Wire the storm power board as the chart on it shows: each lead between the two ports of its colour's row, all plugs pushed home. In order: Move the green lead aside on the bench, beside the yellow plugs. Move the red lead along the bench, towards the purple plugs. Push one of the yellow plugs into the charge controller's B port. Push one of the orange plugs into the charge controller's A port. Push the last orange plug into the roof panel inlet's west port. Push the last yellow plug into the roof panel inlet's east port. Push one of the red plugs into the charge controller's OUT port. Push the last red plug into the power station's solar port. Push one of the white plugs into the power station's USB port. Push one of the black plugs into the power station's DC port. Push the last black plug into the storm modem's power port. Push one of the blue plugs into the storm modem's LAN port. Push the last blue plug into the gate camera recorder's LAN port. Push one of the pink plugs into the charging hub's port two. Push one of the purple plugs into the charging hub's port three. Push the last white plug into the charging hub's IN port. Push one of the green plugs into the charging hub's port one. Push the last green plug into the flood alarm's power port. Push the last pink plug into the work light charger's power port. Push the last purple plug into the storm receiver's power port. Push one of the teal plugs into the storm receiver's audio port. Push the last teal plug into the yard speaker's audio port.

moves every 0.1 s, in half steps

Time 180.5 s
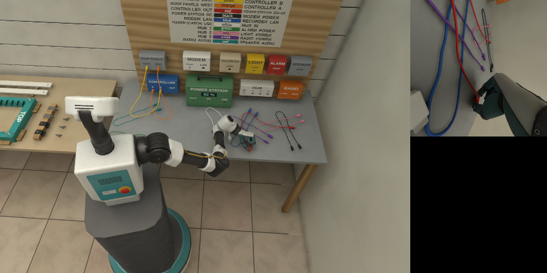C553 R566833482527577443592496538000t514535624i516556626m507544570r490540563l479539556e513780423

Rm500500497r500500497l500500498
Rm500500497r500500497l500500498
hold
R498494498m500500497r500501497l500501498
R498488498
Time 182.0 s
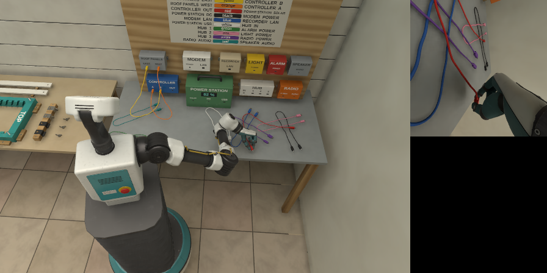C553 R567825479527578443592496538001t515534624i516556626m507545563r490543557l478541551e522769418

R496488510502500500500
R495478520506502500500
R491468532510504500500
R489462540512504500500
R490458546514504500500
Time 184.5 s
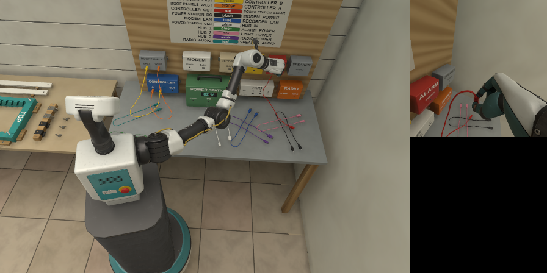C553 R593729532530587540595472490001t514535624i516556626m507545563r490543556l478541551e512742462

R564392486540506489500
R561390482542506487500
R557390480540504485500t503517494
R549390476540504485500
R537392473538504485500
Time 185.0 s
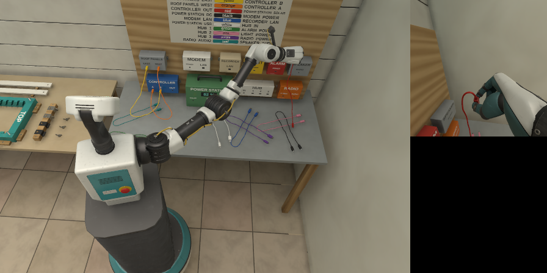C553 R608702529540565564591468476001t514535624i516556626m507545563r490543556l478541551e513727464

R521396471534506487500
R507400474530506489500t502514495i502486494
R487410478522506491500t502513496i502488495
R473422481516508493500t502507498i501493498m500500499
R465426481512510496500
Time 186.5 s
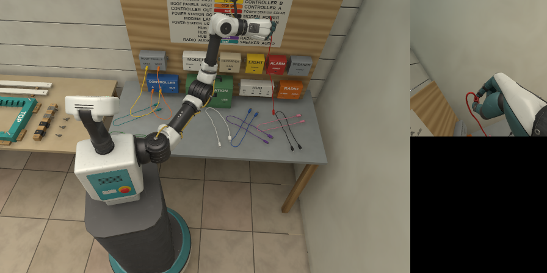C553 R564658514562542566578475443001t514535624i516556626m507545563r490543556l478542551e494719479

R369508482502506508500
R369508482502504506500t503517494
R371510482504502504500
R377510484504500504500
R385512484504500506500
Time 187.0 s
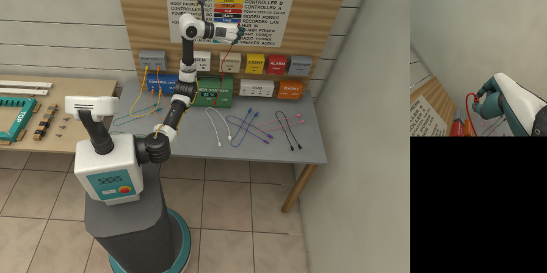C553 R535661511562542566577480440001t514535624i516556626m507545563r490543556l478542551e477724486

R395512482504500506500
R407512479504498504500
R421512479504498504500
R435510480502498504500
R441508482502500504500
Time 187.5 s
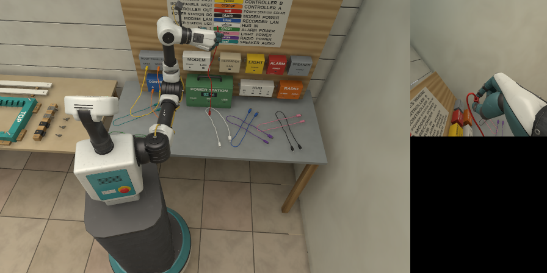C553 R512665506560542568579485440001t514535624i516556626m507545563r490543556l478542551e461727490

R443504484502498504500
R445502486t503512496i502489496
R451500486502498502500t502507498i501493498
R464500489
R474500491m500500501
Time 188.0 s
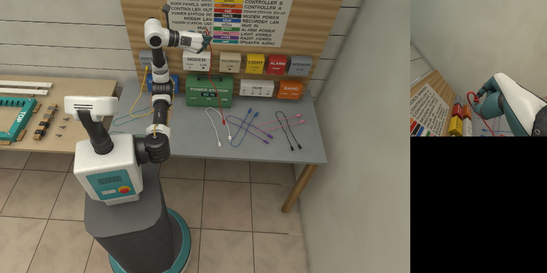C553 R501666503558542569580488441001t515534624i516557626m507545563r490543556l478542551e449727490

R486498494500498500500
hold
hold
hold
hold
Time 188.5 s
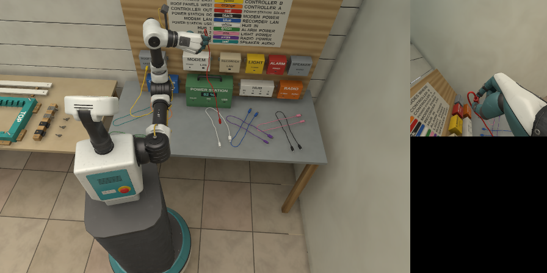C553 R500666503558542570580488441001t515534624i516557626m507545563r490543556l478542551e448728490

hold
R496496496
hold
hold
hold
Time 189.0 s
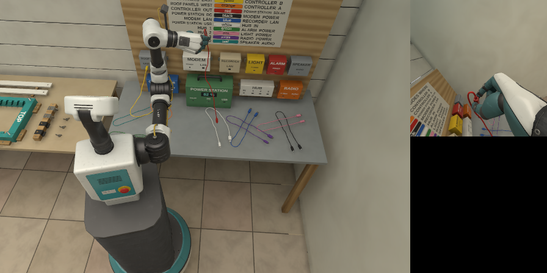C553 R500666503558542570580488441001t515534624i516557626m507545563r490543556l478542551e448727490

hold
hold
hold
hold
hold
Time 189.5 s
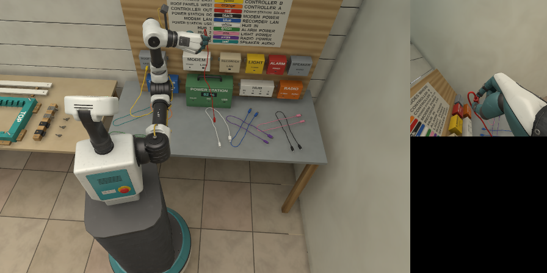C553 R500666503558542570580488441001t515534624i516557626m507545563r490543556l478542551e448727490

hold
hold
hold
hold
hold
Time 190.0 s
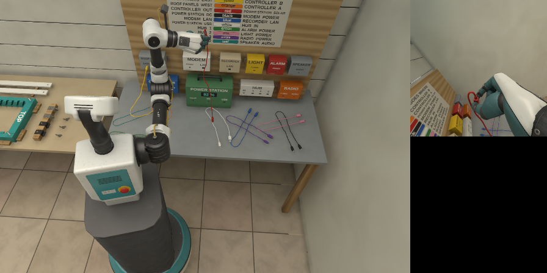C553 R500666503558542570580488441001t515534624i516557626m507545563r490543556l478542551e448727490

hold
R492522496490492494500
R488548496478484489500
R480570497467474485500
R472578497461468483500t501509497i502489496
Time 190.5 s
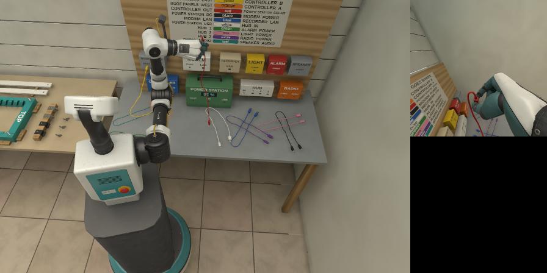C553 R497677503552549570585473455001t515534624i516557626m507545563r490543556l478542551e447736489

R462586497457462481500t501511497i502488496
R456588499455460479500t501513496i502486495m500500499
R452584500457458479500t501515495i502485494
R450584500457458477500t502516494i503484493
R450582500459456477500t502517494i503483493
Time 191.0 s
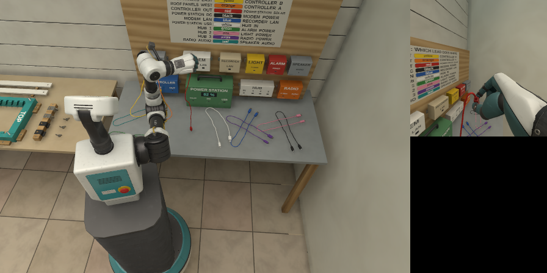C553 R486700504539566564585448502001t514534624i516556626m507545563r490543556l478542551e439756483

R450582504459456477500t503517494
R450580506459456475500t502512497i502488496
R454578510459458473500t502507498i501493498
R458580515459458471500
R465580523461458469500m500500501
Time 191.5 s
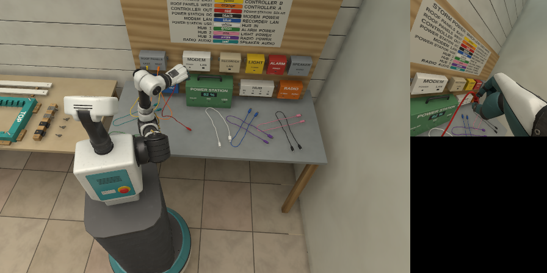C553 R475722506534579551562440551001t514534624i516557626m507545563r490543556l478542551e428772472

R473578529465460467500
R479578535467460465500
R483578539469458461500
R485578541471458459500t501510497i502490496
R485580541475456459500t501511497i502488496
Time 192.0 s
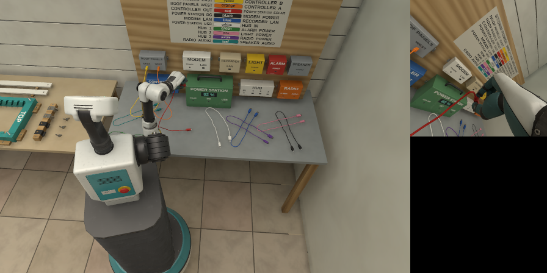C553 R471742516544579542519446582001t515534624i516556626m507545564r490543556l478542551e433788458

R485580543477456461500t501513496i502487495m500500499
R487580542479454461500t502515495i502486494
R487580544481454459500t502516495i503484494
R491578544483454461500t503517494i503483493
R494578548485452460500
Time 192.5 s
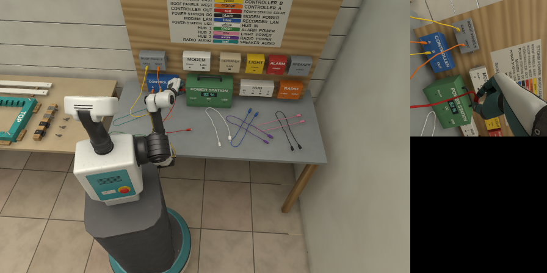C553 R469763528553571548468464588001t514535624i516556626m507545563r490543556l478542551e449800443

R496576550485450462500
R498578552485450462500
R500580554485448464500
R500582556487446466500
R498580556489444472500
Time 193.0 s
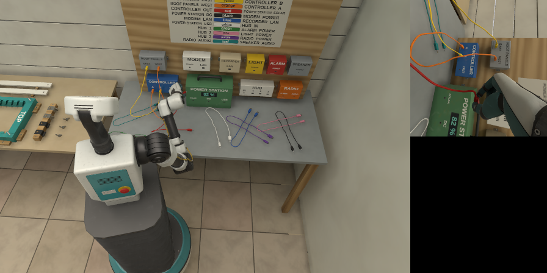C553 R468783542549562562426492567001t515535624i516556626m507545563r490543556l478542551e472801436

R494582560491440476500
R488586562495438482500
R480588565500436488500
R470586567508440496500
R458578567512446502500
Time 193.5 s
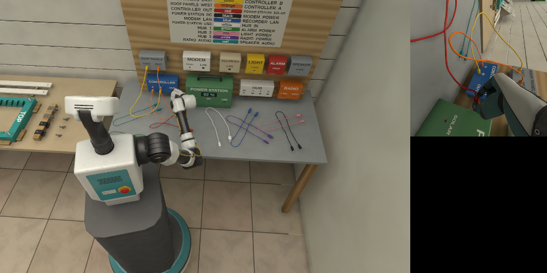C553 R463806558519557580402503521001t515535624i516556626m507545563r490543556l478542551e483796439

R444564562512462504500
R434542552510478504500
R431526540506490504500
R443516528
R466506515500498500500
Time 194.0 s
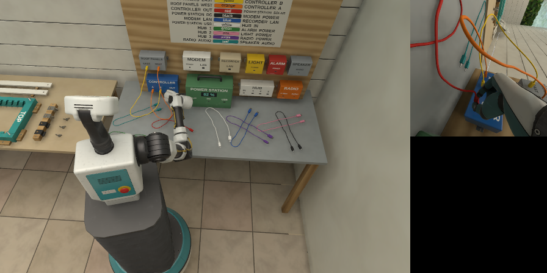C553 R448816570505553584400500507001t515535624i516556626m507545563r490543556l478542551e470795450

R486498504t502514495i503486495
Rt501509497i502491497
Rt501507498i501493498
hold
Rm499500501
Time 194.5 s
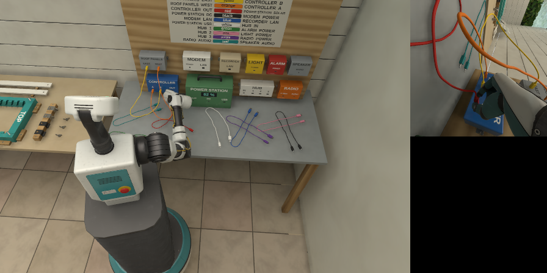C553 R447816570505553584400500506001t515534624i516557626m507545563r490543556l478542551e469794451

Ri501492497r500499500
hold
hold
hold
hold
R500496498
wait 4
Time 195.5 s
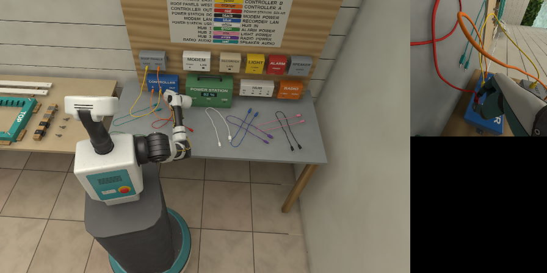C553 R447816570505553584400500506001t515534624i516557626m506545564r490542556l478542551e469794451

hold
R498496510490502500500
R497494520480504501500
R497492520484504501500t501509497i501491497
R498496510t501508498i501492498
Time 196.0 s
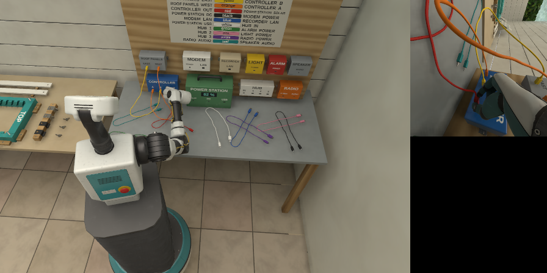C553 R447816573506561579400500508001t515534624i516556626m506545564r490542556l478542551e466791456

R500496504
R500494502
R500494504l500500501
R498496504
R498496508500498500500
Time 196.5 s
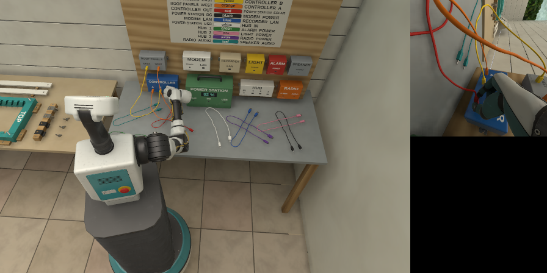C553 R447816575507561579400500508001t515534624i516557626m506545564r490542556l478541552e466790458

R500496508500496500500
R502494508500496500500
R502496506498496500500
Rt501509497i502490496
Rt501511497i502488496r499501500l500500499
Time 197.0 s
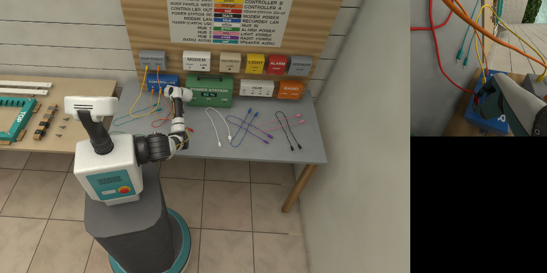C553 R447816577504562578400500505001t515534624i516556626m506545564r490542556l478542552e466788461

Rt501513496i502487495m500500499
Rt501515495i502486495
Rt501516494i502484493r500500499
R500496502t503525490i505475489
R500498504502498500500t504530486i506470484
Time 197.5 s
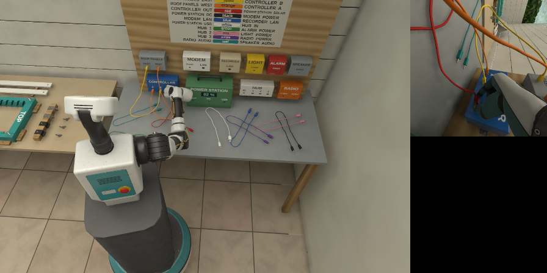C553 R447816577504562578400500505000t515535624i516556626m506545563r490543556l478541551e466788461

R500498506500496500500t504531486i506469484
R502494508
R500490508
R500488510
R500488512
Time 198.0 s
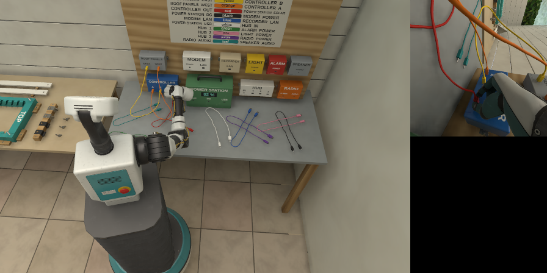C553 R447816577502563578400500503000t515536624i517556626m506545563r490543556l478541551e466786462

R500488512502500500500
R500492512
R500496514
R501496516502500498500
R501494518
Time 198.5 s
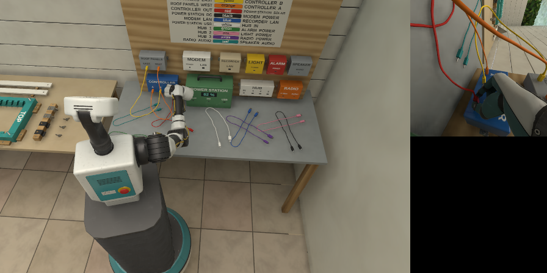C553 R447816578502563578400500502000t516536624i517556626m506545563r490543556l478541551e466785463

hold
R500496512502500500500
hold
hold
R498498500500500500500
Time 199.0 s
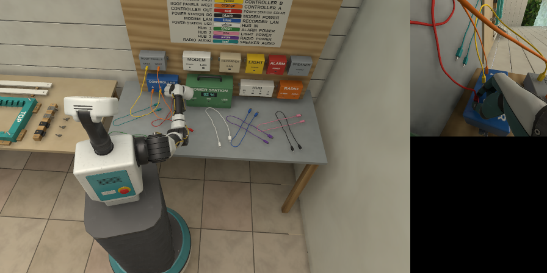C553 R447816579501563578400500502000t516536624i517556626m506545563r490543556l478541551e465784464

hold
hold
hold
hold
R498496498
hold
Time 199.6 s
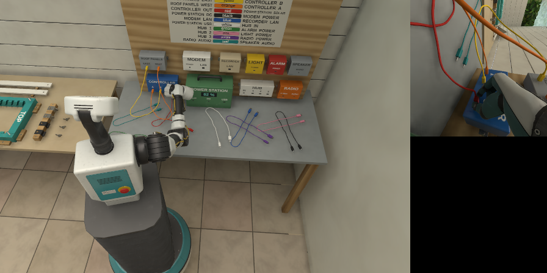C553 R447816578501563578400500502000t515536624i517556626m506545563r490543556l478541551e466785464

hold
hold
hold
R498496498
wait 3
Rt501520492i503478490
Rt500505499i500495499
Rt500498500i499501500
Rt500496500i498503500
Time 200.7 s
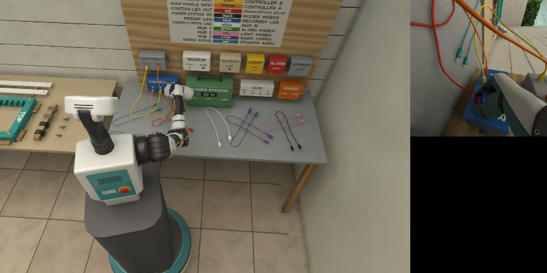C553 R447816578501563578400500502002t515534624i517558626m506545563r490543556l478541551e466785463

Rt500494500i499508499m500500501r500500501l500500501
Rt500492500i499510499m500499505r500498504l501499504
Rt500495500i499507499m500499504r500499503l501497504
Rt500499500i499502500m500499507r500498506l501499504
R500492492m500500504r500500504
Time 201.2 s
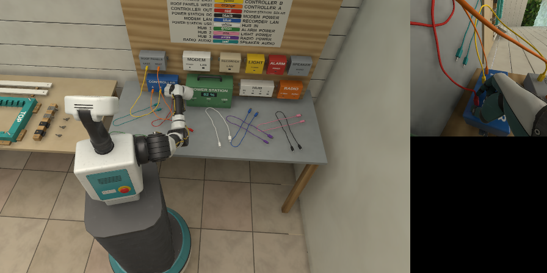C553 R447816578501563578400500502013t515527624i515567625m506544568r490541560l478539555e466785464

R501484484502500498500m500501504r500500504l500500502
R501474468m500500502r500500502l500500502
R498462442500502500500m500500502r500500502
R499456420498508500500m500500502r500500502l501500502
R509458404490522500500m500500502
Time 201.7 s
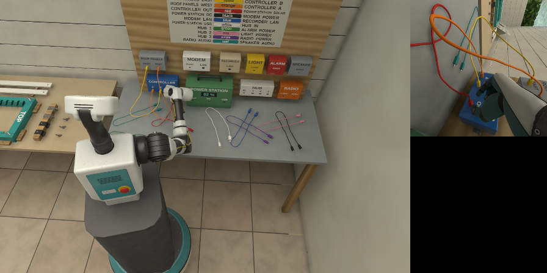C553 R448809568503563578400501504012t515528624i515566626m506544572r490541565l478540558e470792454

R517466401484536503500m500500502r500499501
R523476411482550507500r500499501l500500501
R525482425482558509500
R528484439484562513500
R530482451488564512500
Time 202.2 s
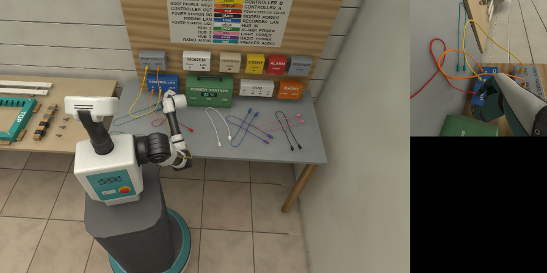C553 R455804547528574562410498543012t515528624i515566626m506544574r490540566l478539559e470801438

R533484461488564512500
R535486467490562512500
R537490469490564512500
R539494467492564512500
R539494465492564510500
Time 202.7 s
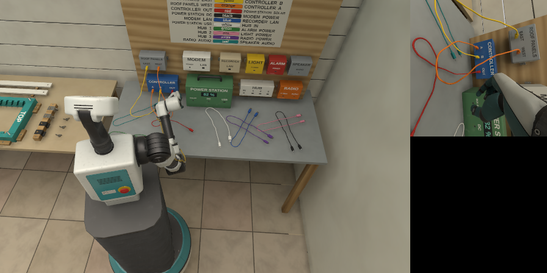C553 R465802538545582535446494584012t515528624i515566626m506544574r490540566l478539559e462803435

R541498465494564508500
R541500465496564508500
R541504463496564508500
R539510461496564506500
R539518459496566504500
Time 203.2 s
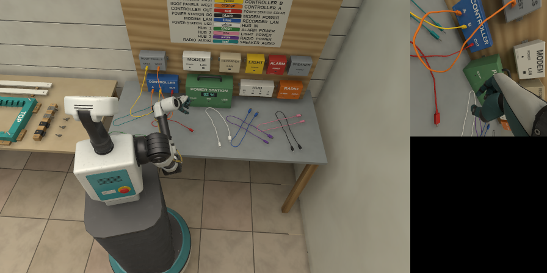C553 R475803527549587505497495600012t515528624i515566626m506544574r490540566l478539559e458804435

R537528457496566502500
R535538457496564500500
R529548461498558498500
R523554467500548498500
R515558475500534498500
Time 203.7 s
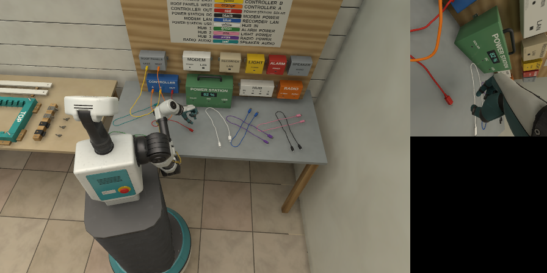C553 R483814517544587480547497588012t515528624i515566626m506544574r490540566l478539559e456804433

R509554484500520498500
R502532492
hold
R498496500
hold
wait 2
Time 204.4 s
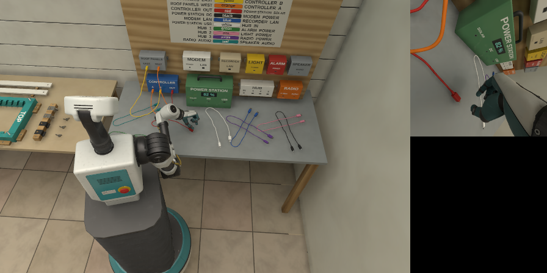C553 R485821515543587476554497584012t515528624i515566626m506544574r490540566l478539559e456805431

hold
hold
R498498500
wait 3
R484502505494506492500
R472510511490512486500
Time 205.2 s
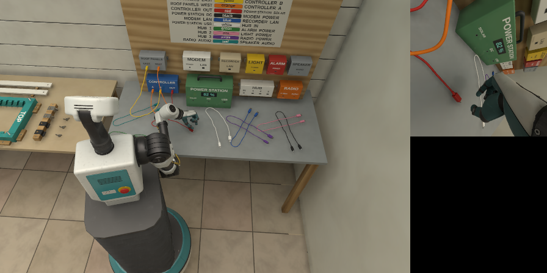C553 R484822515544586474555497583012t515528624i515566626m506544574r490540566l478539559e455805432

R462516515485514482500
R464516513485514482500
R474516509487508482500
R488520504487504484500
R496522500487500484500
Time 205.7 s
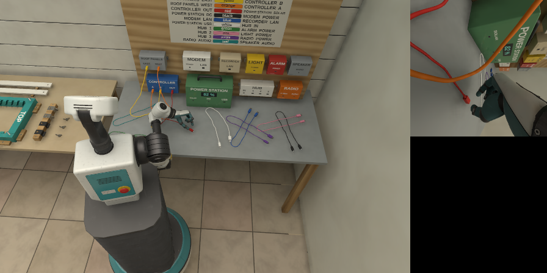C553 R478827518554574459562498578012t515528624i515566626m506544574r490540566l478539559e445802440

R498522500487500484500
R496526498487500482500
R496528500489500484500
R498526498494500490500
R500518498
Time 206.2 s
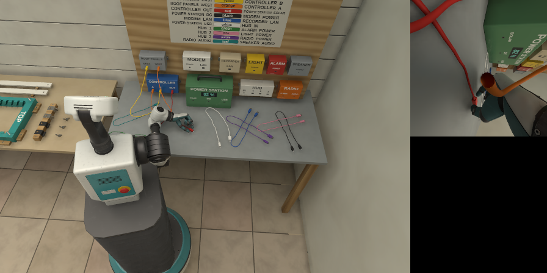C553 R478834518562563453562497578012t515528624i515566626m506544574r490540566l478539559e442800442

R500508498
R500502498500500500500
Rt502500501
Rt502503501i501494500
Rt502504501
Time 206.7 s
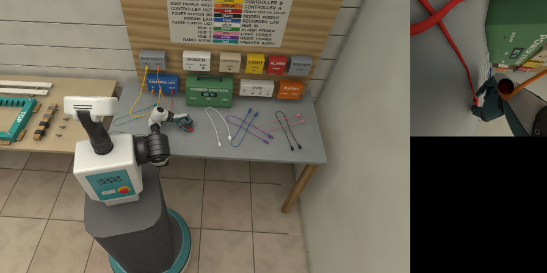C553 R478834518562563453562497578011t513528625i515565626m506544574r490540566l478539559e442800443

Rt502506500i501493500
Rt502507499i501492499
Rt502507499i501492499
Ri501491499
Rt501504500i501492499
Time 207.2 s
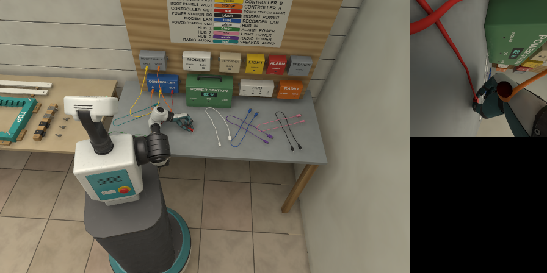C553 R478834518562563453562497578001t514535624i515560627m506544574r490540566l478539559e442800443

Rt501502499i501493498
Rt502508497i502488495m500500498r500500498l501500499
Rt502515495i503482493m500500497r500500497l501500497
Rt502516494i503481492m500500497
Rm500500497r500500497
